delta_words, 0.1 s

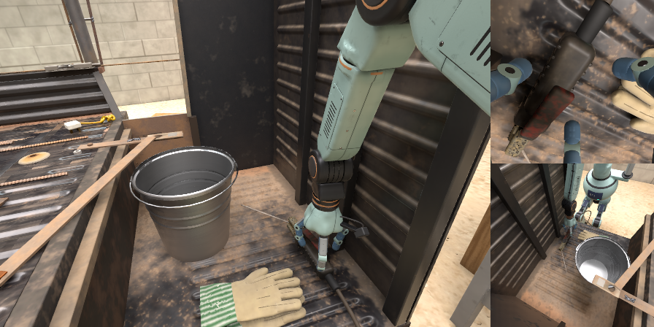R 166 521 472, 0 100 -1, -95 -1 -31, 81, tips 0 -49 146, 42 24 146, -42 24 146. Camera 593, -2 47 88, 100 5 0

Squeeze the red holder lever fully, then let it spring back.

R left 9 up 29 away 10 tipnear 2 cw 6 close 1t500501500i499500501m500500500
